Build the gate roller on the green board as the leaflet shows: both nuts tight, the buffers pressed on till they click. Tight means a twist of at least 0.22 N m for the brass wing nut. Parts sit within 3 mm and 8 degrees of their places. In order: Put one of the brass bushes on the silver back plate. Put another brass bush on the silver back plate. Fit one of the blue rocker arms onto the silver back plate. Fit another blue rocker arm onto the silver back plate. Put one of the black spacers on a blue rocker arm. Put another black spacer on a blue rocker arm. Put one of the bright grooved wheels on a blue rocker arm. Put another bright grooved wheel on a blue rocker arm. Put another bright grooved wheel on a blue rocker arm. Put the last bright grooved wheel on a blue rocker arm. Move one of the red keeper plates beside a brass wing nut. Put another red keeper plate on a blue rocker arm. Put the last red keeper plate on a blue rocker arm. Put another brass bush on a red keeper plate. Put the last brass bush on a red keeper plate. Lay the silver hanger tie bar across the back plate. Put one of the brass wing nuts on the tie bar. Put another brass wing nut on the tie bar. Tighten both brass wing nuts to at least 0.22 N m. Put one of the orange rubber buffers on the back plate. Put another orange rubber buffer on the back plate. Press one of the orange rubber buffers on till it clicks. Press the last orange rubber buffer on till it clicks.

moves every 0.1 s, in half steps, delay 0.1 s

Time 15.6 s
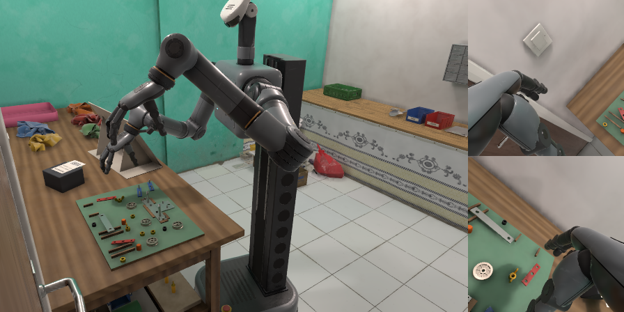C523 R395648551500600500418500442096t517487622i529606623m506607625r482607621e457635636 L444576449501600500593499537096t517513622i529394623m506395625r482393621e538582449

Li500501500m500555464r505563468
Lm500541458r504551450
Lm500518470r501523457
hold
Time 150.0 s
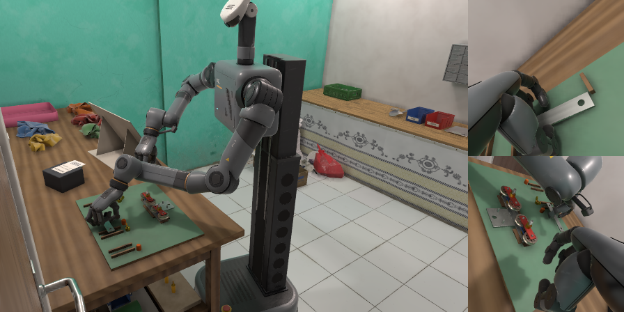C523 R416661575501600500466500406012t517526608i526566609m506543575r487540566e450594682 L393682503506599492571502571016t517476608i526431609m506456575r487460566e494632499

Lt500498500i500502501
Lt500495500i499504501
Li499505500
Lt500501500i499506500
Li499506500
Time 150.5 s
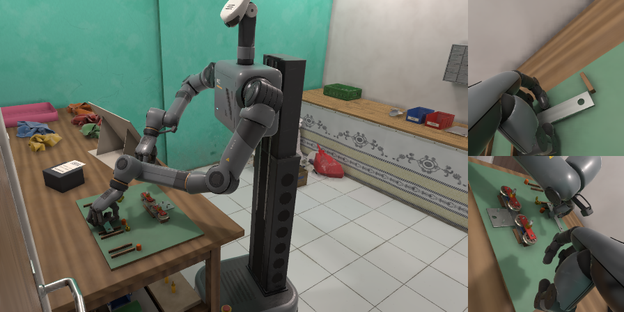C523 R416661575501600500466500406012t517526608i526566609m506543575r487540566e450594682 L393682503506599492571502571010t517472608i526435609m506456575r487460566e495632499

Li500501500
Lt500498499i500501498m500500499
Lt501495498i500503497m500500497r500500497
Lt501493498i500505498
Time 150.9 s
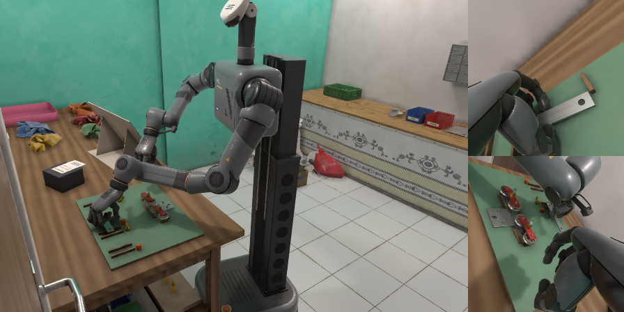C523 R416661575501600500466500406012t517526608i526566609m506543575r487540566e450594682 L393682503506599492571502571011t517475608i525439609m506456575r487460566e495632499

Lm500500497r500500497
Lm500500497r500500497
Li500505498m500500497r500500497
L500502500m500500497r500500497
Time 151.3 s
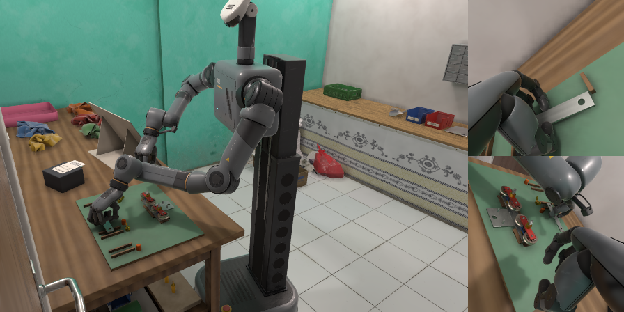C523 R416660575501600500466500406012t517526608i526566609m506543575r487540566e450594682 L393682503506599492571502571008t517472607i525439609m506456571r487460563e495632499

Lm500500497r500500497
L500498500
L502494501m500500497r500499498
L508480506
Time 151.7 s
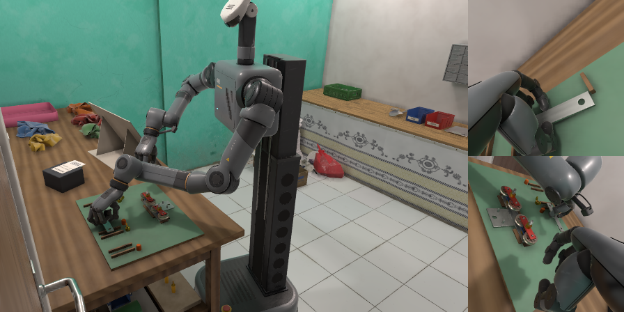C523 R416661575501600500466500406012t517526608i526566609m506543575r487540566e450595682 L393682503506599492571502571007t517471607i525439609m506456567r487460559e495632499

L519468512501500503500
L541464526503498503500m500499498r500499499
L561466540506498502500
L573470547506500502500e555520500
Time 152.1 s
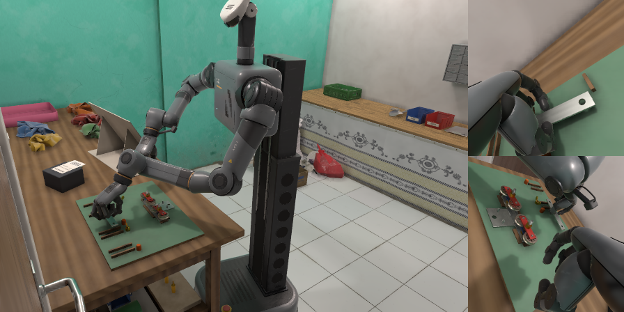C523 R416661575501600500466500406012t517526608i526566609m506543575r487540566e450594682 L398676506504600493570502571008t517472608i525439609m506456565r487459557e499633499

L577474549506500502500e556518501
L579476550506498502500e556516507
L578476551506498502500
L576478551506500502500
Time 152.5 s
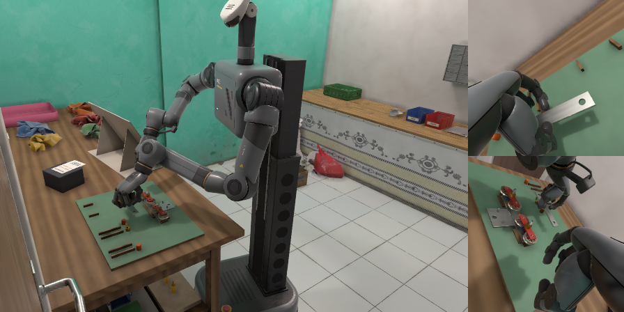C523 R416661575501600500466500406012t517526608i526566609m506543575r487540566e450594682 L413670517502600497570501572008t517471608i525439609m506455563r487458557e511637500

L571482546504500502500
L556492537504498500500
L539502526
L520504515
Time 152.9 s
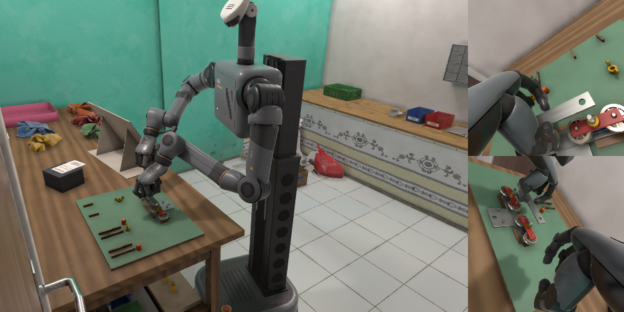C523 R416660575501600500466500406012t517526608i526566609m506543575r487540566e450594682 L428666527500600501569500572008t517471608i525439609m506455563r487458557e522640503

hold
hold
hold
hold
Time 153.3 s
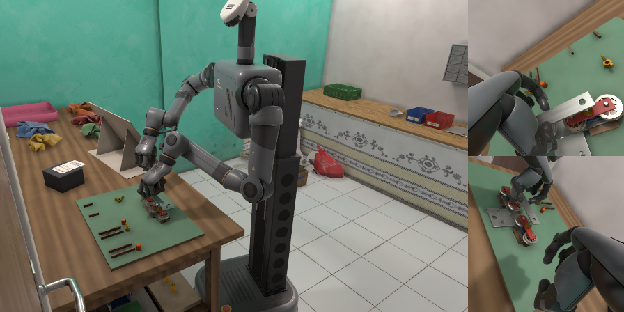C523 R416661575501600500466500406012t517526608i526566609m506543575r487540566e450594682 L430667529500600501569499572008t517471608i525439609m506455563r487458557e524640504

L501502498502502501500
L501506498502504501500
L501506498502504501500
L500504500
L500504500
